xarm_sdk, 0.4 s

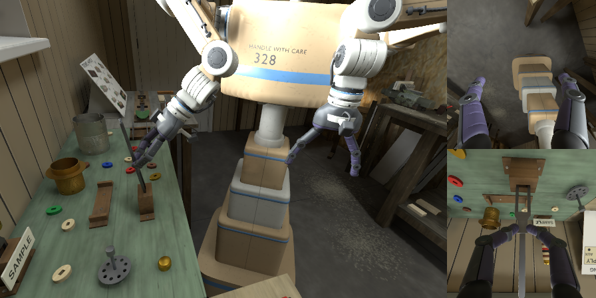R 472 -315 159, 36 -56 -75, 85 53 1, 11, tips 0 -12 145, 0 15 146. L 392 118 189, 0 0 -100, 0 -100 0, 126, tips 0 75 146, 0 -74 147. Base. Camera 875 -28 454, -86 -16 -48, -23 97 8
right.set_servo_cartesian([472.4, -315.4, 158.6, 179.1, 41.5, 121.6])
right.set_gripper_position(75)
right.move_thumb(0.0, -12.2, 145.3)
right.move_index(0.0, 15.5, 146.0)
left.set_servo_cartesian([392.3, 118.1, 189.3, -180.0, 0.1, 0.0])
left.set_gripper_position(850)
left.move_thumb(0.0, 74.6, 146.0)
left.move_index(0.0, -74.1, 146.5)
base.move(0.0, 0.0, 0.0)

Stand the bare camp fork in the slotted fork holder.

right.set_servo_cartesian([471.3, -314.6, 152.7, 179.0, 41.5, 121.5])
right.set_gripper_position(0)
right.move_thumb(0.0, 11.8, 132.2)
right.move_index(0.0, -21.5, 123.0)
left.set_servo_cartesian([392.1, 118.2, 189.4, -180.0, 0.1, 0.0])
base.move(-0.1, 0.0, 0.0)
